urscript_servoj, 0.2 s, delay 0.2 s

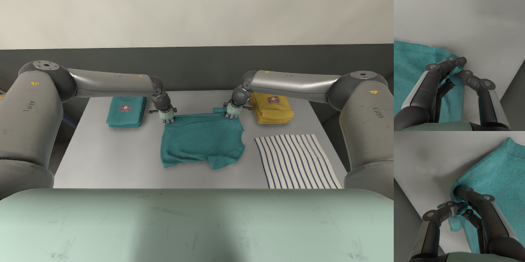R joints 80 31 -108 81 -54 -18 -36, 631 -195 863, 29 -1 -96, -95 10 -29, 0, tips 0 -2 141, 23 -2 142, 0 15 148, -23 -1 143. L joints 84 25 -118 84 -51 -16 -31, 608 159 849, 27 1 -96, 96 2 27, 0, tips 0 0 140, 23 4 141, 0 -15 148, -23 1 143. Torso joints 834. Base. Head 0 60. Camera 123 0 1543, 49 0 -87, 0 -100 0
servoj([1.3923, 0.5478, -1.8892, 1.4195, -0.9510, -0.3215, -0.6275]) # right
rq_move(255) # right
set_thumb([0.000, -0.002, 0.141]) # right
set_index([0.023, -0.002, 0.142]) # right
set_middle([0.000, 0.015, 0.148]) # right
set_ring([-0.023, -0.001, 0.143]) # right
servoj([1.4600, 0.4432, -2.0549, 1.4582, -0.8969, -0.2865, -0.5453]) # left
rq_move(255) # left
set_thumb([0.000, 0.000, 0.140]) # left
set_index([0.023, 0.004, 0.141]) # left
set_middle([0.000, -0.015, 0.148]) # left
set_ring([-0.023, 0.001, 0.143]) # left
set_torso([0.834])
set_base([0.000, 0.000, 0.0000])
set_head([0.0008, 1.0499])

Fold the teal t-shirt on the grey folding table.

servoj([1.4040, 0.6667, -1.9203, 1.6781, -0.8714, -0.5255, -0.6335]) # right
set_thumb([0.000, 0.011, 0.133]) # right
set_index([0.023, -0.004, 0.141]) # right
set_middle([0.000, -0.005, 0.141]) # right
set_ring([-0.023, -0.003, 0.141]) # right
servoj([1.4610, 0.5117, -2.0808, 1.6356, -0.8172, -0.5146, -0.5015]) # left
set_thumb([0.000, -0.012, 0.133]) # left
set_middle([0.000, 0.006, 0.140]) # left
set_ring([-0.023, 0.004, 0.142]) # left
set_base([0.000, 0.000, -0.0003])
set_head([0.0017, 1.0473])
